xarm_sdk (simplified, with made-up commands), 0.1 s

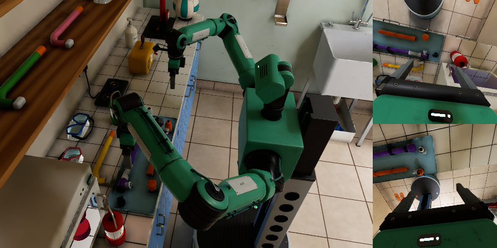R 469 -264 1153, 0 0 -100, 0 -100 0, 110. L 536 249 1193, 0 0 -100, 0 100 0, 110. Camera 305 950 2022, 6 -72 -69, -99 -12 5
right.set_servo_cartesian([469.2, -263.9, 1152.5, -180.0, 0.1, 0.0])
right.set_gripper_position(850)
left.set_servo_cartesian([535.7, 248.9, 1192.8, -180.0, -0.1, -180.0])
left.set_gripper_position(850)

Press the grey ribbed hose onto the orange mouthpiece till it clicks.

pass
